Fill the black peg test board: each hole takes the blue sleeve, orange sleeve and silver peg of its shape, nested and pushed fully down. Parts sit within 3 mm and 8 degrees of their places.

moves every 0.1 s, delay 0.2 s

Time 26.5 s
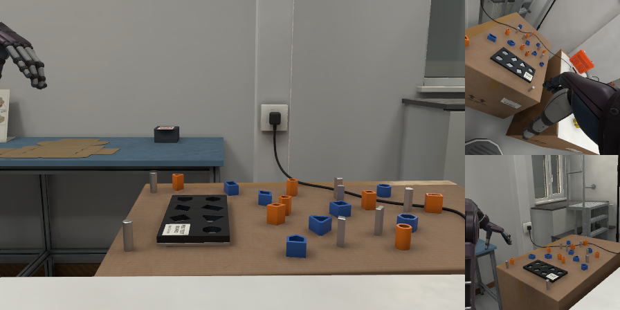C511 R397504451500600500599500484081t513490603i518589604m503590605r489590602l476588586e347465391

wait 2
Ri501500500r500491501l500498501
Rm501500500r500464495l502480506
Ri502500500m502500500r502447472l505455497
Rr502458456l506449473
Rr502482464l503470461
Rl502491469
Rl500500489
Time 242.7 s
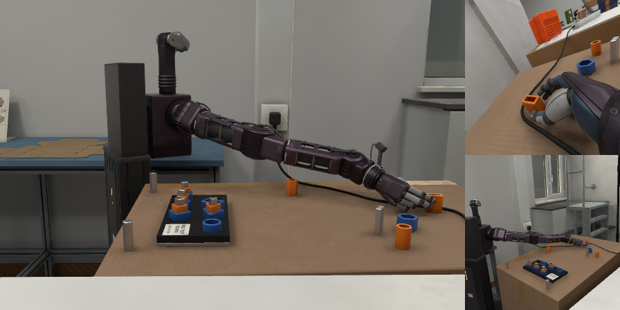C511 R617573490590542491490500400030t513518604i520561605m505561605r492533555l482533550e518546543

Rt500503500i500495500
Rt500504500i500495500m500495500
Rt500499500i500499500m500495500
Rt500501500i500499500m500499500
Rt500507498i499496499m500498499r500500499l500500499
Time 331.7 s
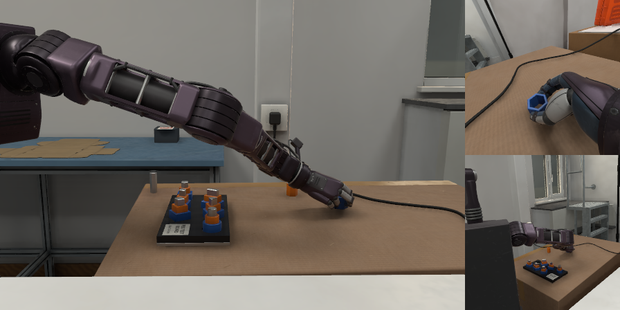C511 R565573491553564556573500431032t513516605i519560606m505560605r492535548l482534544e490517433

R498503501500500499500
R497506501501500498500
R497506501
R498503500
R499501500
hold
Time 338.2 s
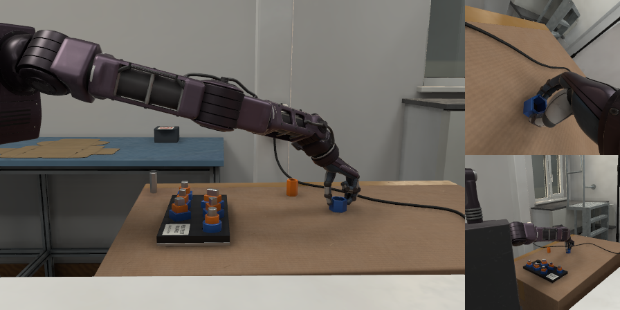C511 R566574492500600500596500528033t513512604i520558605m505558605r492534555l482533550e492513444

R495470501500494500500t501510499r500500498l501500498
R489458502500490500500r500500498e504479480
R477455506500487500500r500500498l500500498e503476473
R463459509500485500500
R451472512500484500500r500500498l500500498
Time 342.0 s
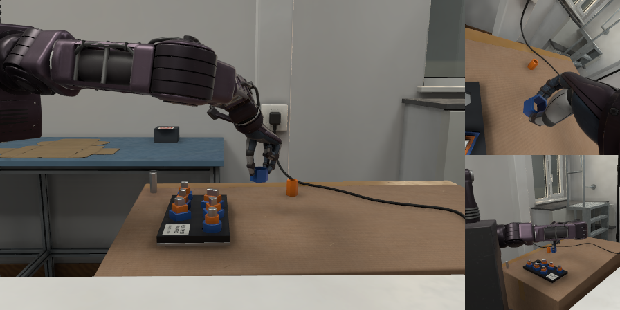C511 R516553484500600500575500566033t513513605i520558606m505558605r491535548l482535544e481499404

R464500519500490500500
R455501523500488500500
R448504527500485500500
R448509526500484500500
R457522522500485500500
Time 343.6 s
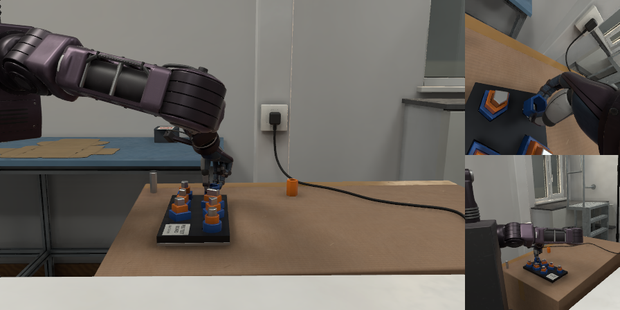C511 R488567499500600500548500588033t513513605i520558606m505558605r491535548l482535544e483509412

R499506501
R499506500
R499508500
R499510500
R499508500
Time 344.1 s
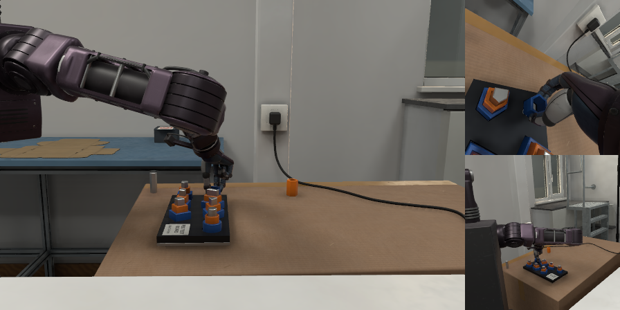C511 R489569499502600499547500588032t513513605i520558605m506557605r491535548l482535544e483510413

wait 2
Rt500507499i500497499m500496498
Rt500502500i500499500m500498500
Rt500499500i500501500m500501500
Rt500497500i500503500m500503500
Rt500495500i500505500m500505500
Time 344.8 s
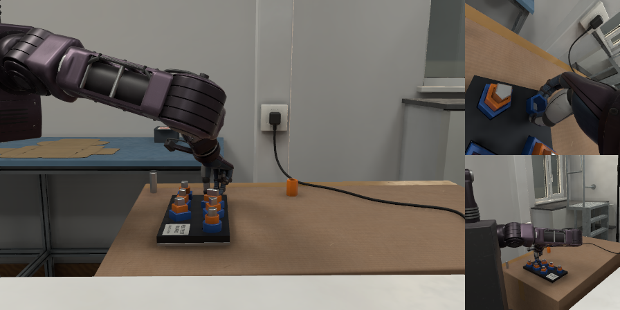C511 R489572499501600499547500588033t513512605i520558605m506558605r491535548l482535544e483512413

Rt500491500i500513500m500513500r500498502l500500502
Rt500497500i500510500m500511500r500499505l500500503
Rm500506500r500499505l500499502
R499498501t500502500l500499502
R499489501r500500502l501498503
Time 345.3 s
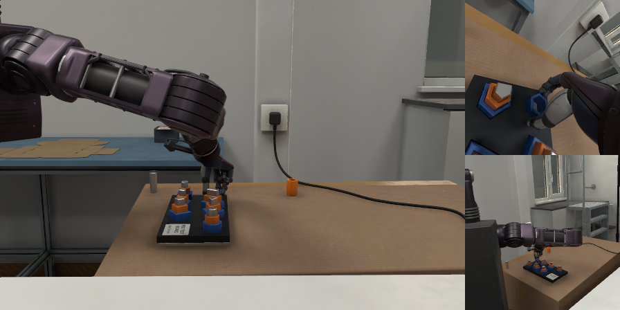C511 R489572499501600499547500588053t513505605i520571606m506571605r492534551l482535546e483512413

R501478502500502500500r500500502
R509467505500506500500
R519463511500510500500r500500501l500500501
R534472518500512500500r500500501
R545485524501513500500e507503526
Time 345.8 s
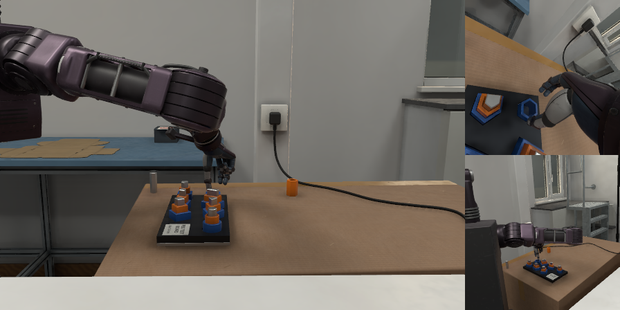C511 R491563500501600499551500586052t513507605i520571606m506571605r492534555l482532549e484509413

R552495527501514500500
R554498528500514500500
R553500528500514500500
R553500528500514499500
R554500528501515499500
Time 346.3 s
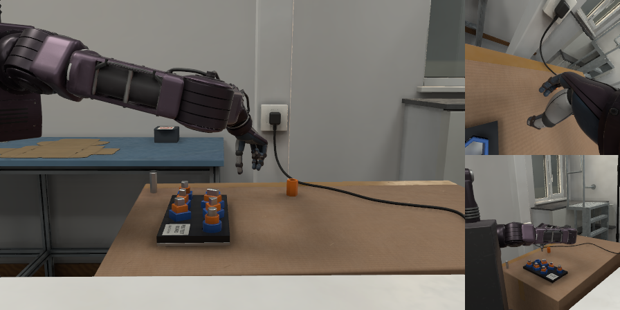C511 R513558511500600499568501573052t513507605i520571606m506571605r492534556l482533550e487511425

R553500528501514499500
R548506525501514499500
R539512520500512498500
R525517512500509498500
R511518506500505498500
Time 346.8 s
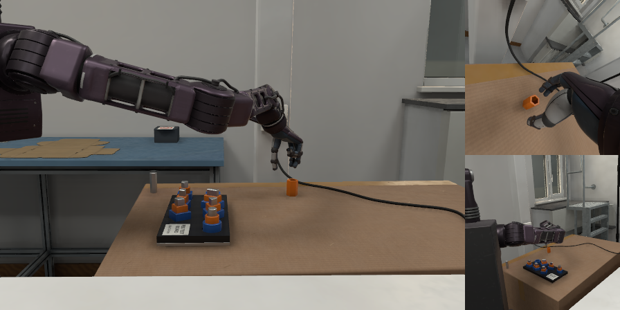C511 R539560524499600500584501555052t513507605i520571606m506571605r492534556l482533550e487515452

R502512501
R499506499500501499500
hold
R499500500
hold
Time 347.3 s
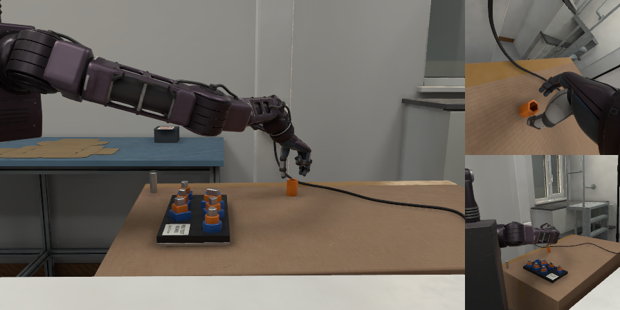C511 R542565525500600500586500551052t513507605i520571606m506571605r492534556l482533550e485517456

hold
R498505500t500504500i500496500m500495500
R498510500
R498513500i500495500m500495500
R499511500t500503500i500495500m500495500
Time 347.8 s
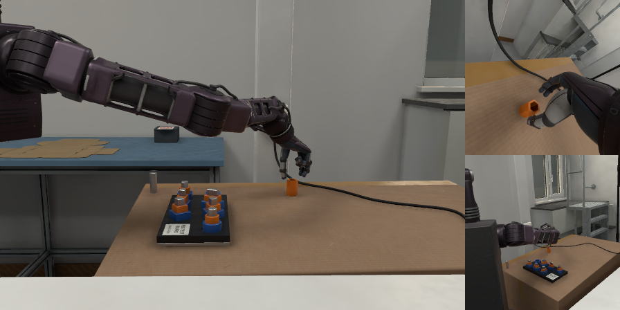C511 R542566525500600500586500551048t513509605i520569606m506568606r492534556l482533550e485517456

Rt499503500i500495500m500495500
R498503499t499504500i500494500m500495500
R498500499t500505500i500494500m500494500
Rt500505500i500494500m500494500
Rt500505500i500494500m500494500
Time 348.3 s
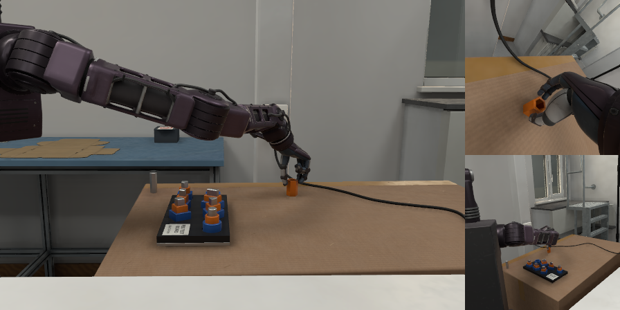C511 R542570525500600500586500551035t512514605i520561606m506561605r492534556l482533550e484519457

Rt500506500i500494500m500494500
Rt500506500i500494500m500494500
Rt500504499i500498499m499498499
Rt501509498i499497499m499497498r500500499
Rt501513497i499496498m499496497r500500497l501500498
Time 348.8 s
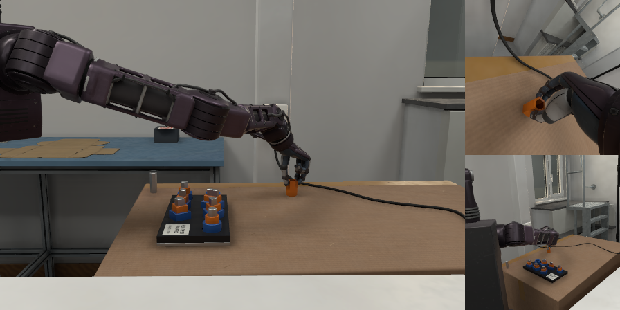C511 R542570525500600500586500551024t513518605i520554606m506554606r492534556l482533550e484519457

Rt501511498
R498493500500499500500l501500498
R498482500500498500500r500500498l500500498
R494468497500495500500t500509498m500496499r500500498e508485487
R486457493500492500500r500500498l500500498
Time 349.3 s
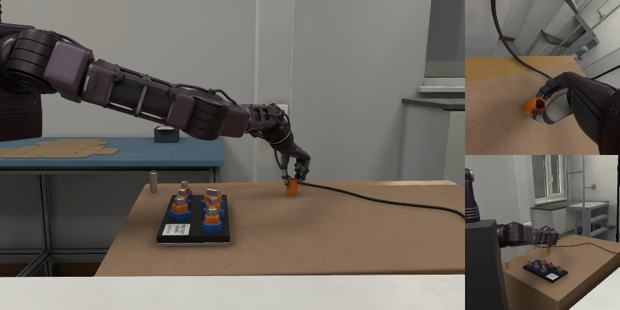C511 R542569525500600500586500551023t513519605i520555605m505554605r492534553l483533547e484519457

R474458486500489500500
R460467480500487500500r500500498l500501498
R449481475500487500500r500501498
R443491472500486500500
R441498471500486501500l500501499
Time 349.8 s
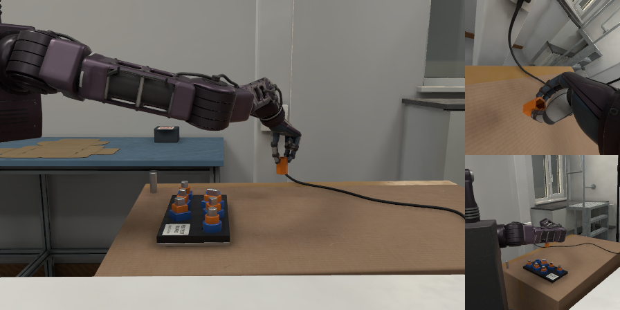C511 R532553520501600500577499563023t512519605i520554605m505554605r492533550l482533545e488512445

R442500471500486501500r500501499
R441500471499486501500
R442500471499486501500
R445504473499487501500
R451510476500488501500
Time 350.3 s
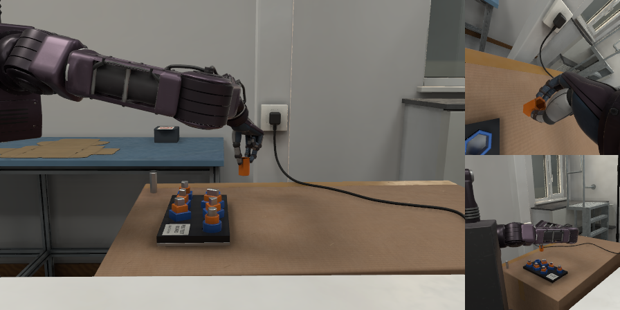C511 R505552507501600500562499579023t512519605i520554605m505554605r492535548l482534543e487509423

R464517483500490501500
R479520491500493501500
R492517497
R498510500
hold
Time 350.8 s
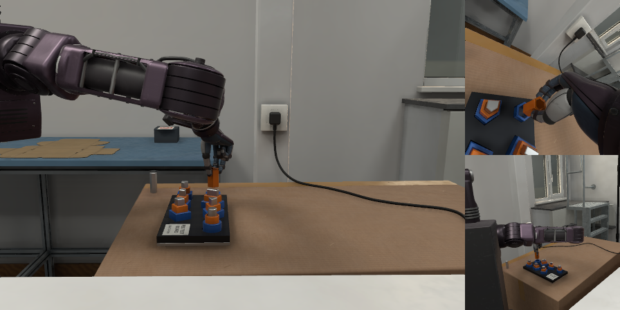C511 R488558499501600501549499587023t512519605i520554605m505554605r492535548l482534543e484506411

hold
hold
R499501501499499500500
R499502501499498500500
R499504501499498500500
R499505501
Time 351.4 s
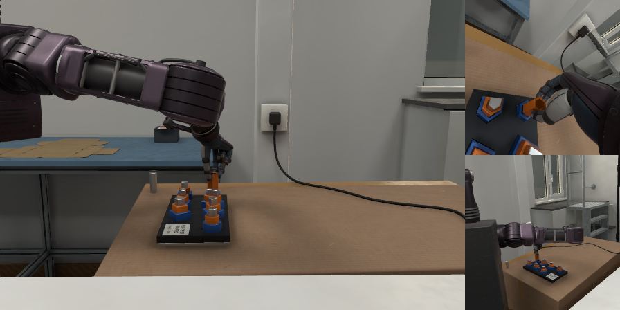C511 R488560499501600500548500588023t512519605i520554605m505554605r492535548l482534543e483507411

R499506500
R499508500
R499511500
R499514500e500502502
R499515500e500503502
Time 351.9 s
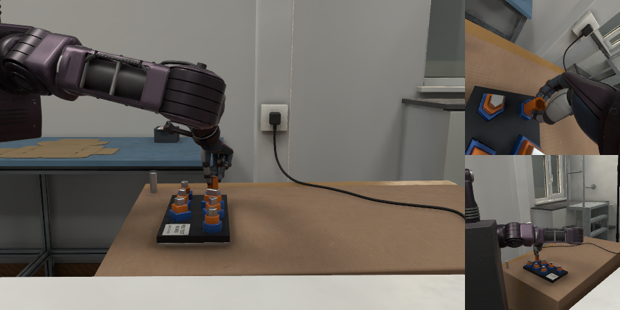C511 R488563499500600499547500588023t512519605i520554605m505554605r492535548l482534543e483508412

R499513501e500503501
R499509500e500502501
hold
hold
R499501500
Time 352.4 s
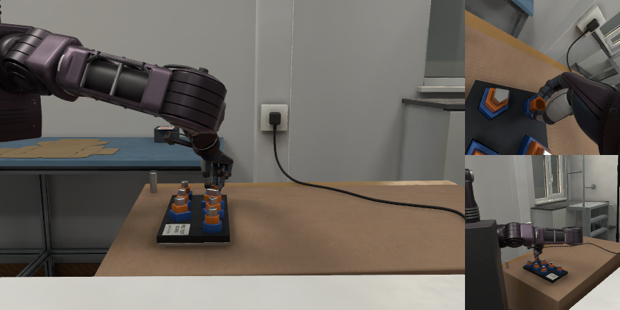C511 R488568499501600500547500588023t512519605i520554605m505554605r492535548l482534543e483510413

hold
Rt500505499i500498499m500498499
Rt500501500i500500501m500500501
Rt500498500i500502500m500502500
Rt500496500i500504500m500505500
Rt500491499i500511499m500512500r500500502l500500501
Rt500494500m500514501r500498503l500500503
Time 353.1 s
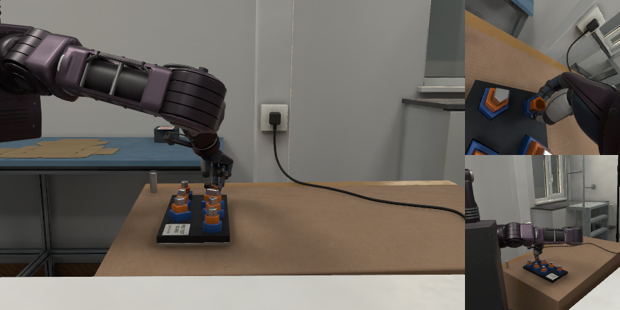C511 R488568499501600500547500588025t512517605i520555606m505554605r492535548l482534543e484509413

Rt501498500i500506500m500511501r500499505l500499502
Rm500502500l500499504
R499493501500499500500t500502500m500498500r500501503
R498482501500498500500t500501500r500500502l501499503
R493470505500494500500r500500502
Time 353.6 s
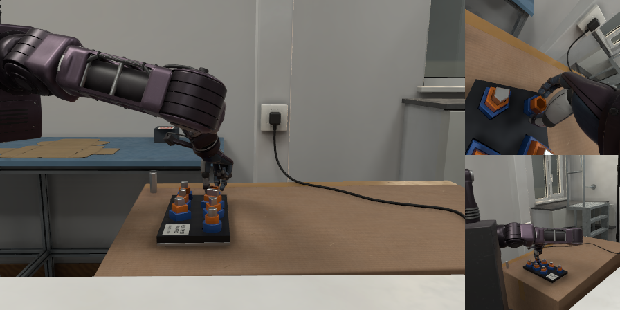C511 R488569499500600499547500588043t513511605i520566605m505569605r492534553l482533546e483510413

R482462513500488500500
R468467523500482500500l500500501
R456480531500479500500
R449493536500478500500
R446498539500478500500
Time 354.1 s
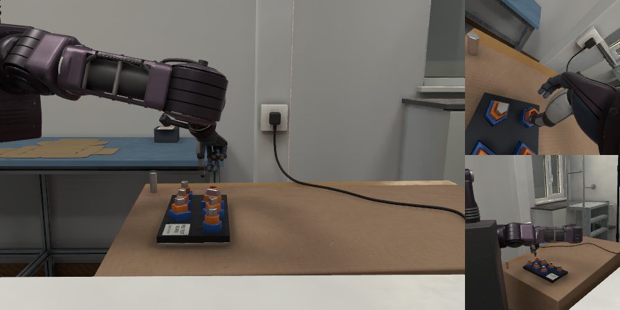C511 R483556503501600500534500594041t513512605i520566605m505566605r492534555l482532550e485507415

R446499539500479501500
R445500539500479501500e500517554
R448503536500479501500e497514552
R452507534500480500500
R464514525500484500500
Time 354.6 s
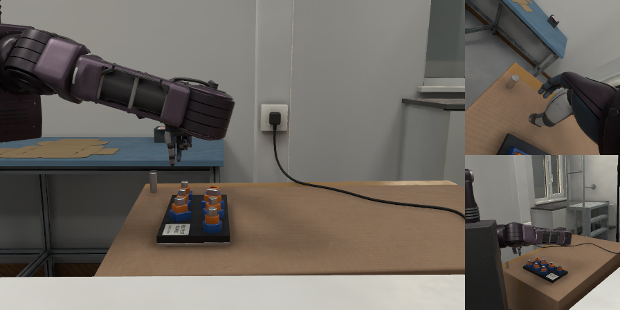C511 R459554521500600499500501600041t513512605i520566605m505566605r492534555l482533550e487516436

R479518514501489500500
R491517504501494500500
R498510500
hold
hold
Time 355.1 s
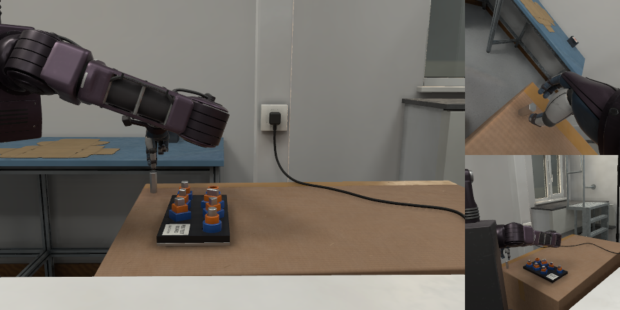C511 R445561531500600500477500597041t513512605i520566605m505566605r492534555l482533550e484522451

hold
R499505501t500505500i500495500m500495500
R499511501500499500500
R499514501t500505500i500495500m500495500
R499512500t500505500i500495500m500495500
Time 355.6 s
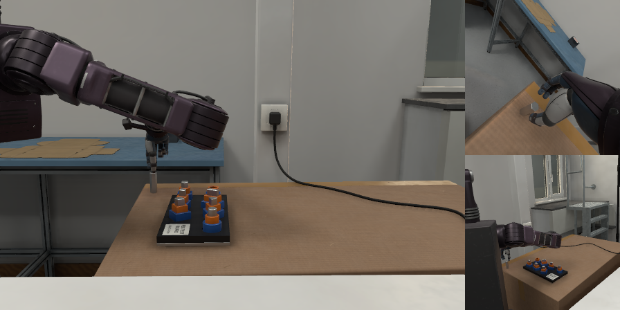C511 R445563531500600500476500597036t513515605i520563605m505564605r492534555l482533550e484523451

Rt500504500i500495500m500495500
Rt500504500i500495500m500495500
R499500500t500505500i500495500m500495500
Rt500505500i500495500m500495500
Rt500505500i500495500m500495500
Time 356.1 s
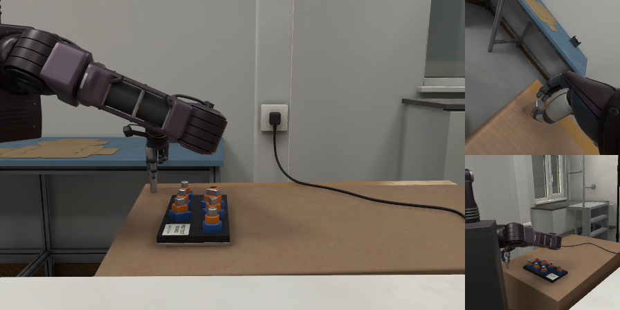C511 R445566531500600500476500597022t513521605i520555605m505556605r492534555l482533550e483525450

Rt500505500i500495500m500494500
Rt500500499i500495500m500497500
Rt500505499i499499500m500498499
Rt501510497i499498499m500497498r500500498l500500499
Rt501513497l501500498
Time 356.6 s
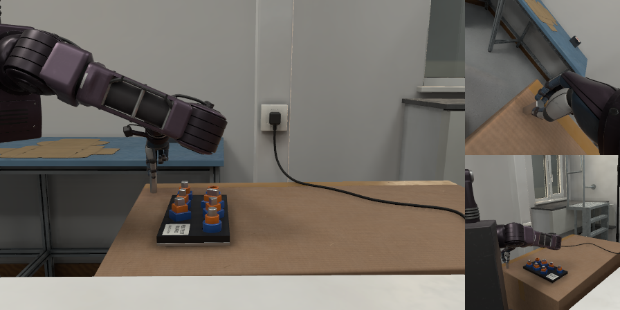C511 R445566531500600500476500597014t513524605i520549606m505550606r492534555l482533550e483525450

R499498500t501510497i499496498m500496498r500500497
R499489500t500507498l501500498
R500478499500499500500r500500498l500500498
R504464496500496500500t499504499i500498499m500496498r500500498l500500498
R510456492500494500500r500500498
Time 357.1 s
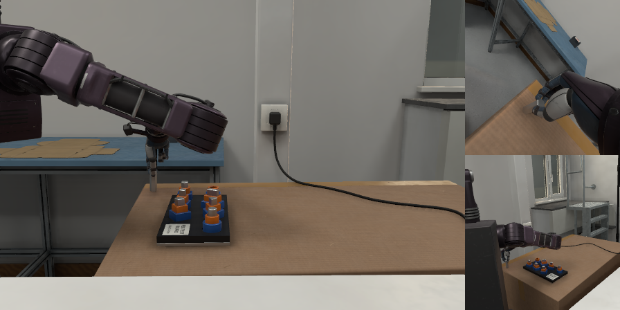C511 R445564531500600500476500597011t513527604i520550605m505551606r492534552l483533547e484525450

R522455484500493500500i500499500r500501498l500501499
R532463476500493500500t499506499
R540477469500493500500
R545488466500492500500t500507498i500498499r499501499l500501499
R547496465499492500500
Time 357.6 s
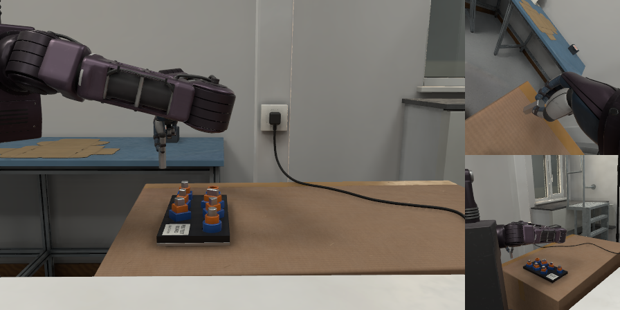C511 R454547524500600500466500594012t513526605i520550605m505551605r492535550l482534545e488514444

R547499465499492500500t499504499i500499500
R547500465500492500500
R546501466500493500500t499505499r500500501l500500501
R541507470500493500500t500506498i499498499
R534514475499494500500t500508498m500495498r501500500l501500500
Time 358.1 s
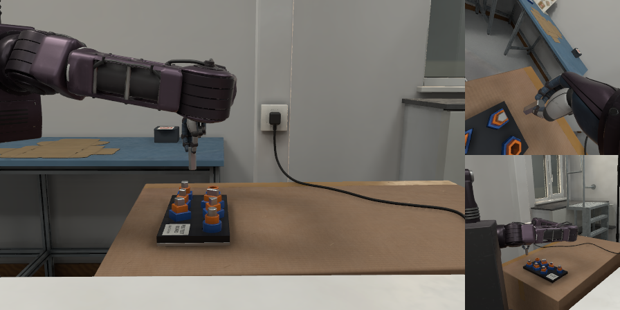C511 R476545507499600500455499589012t513526605i520550605m505551605r491535549l482534545e487507424

R520519485499495499500t500507498r500500499l500500499
R508519494t500506499e499500497
R500512499t499505499i500499500m500496499
R499505501r500500501l501500501
hold
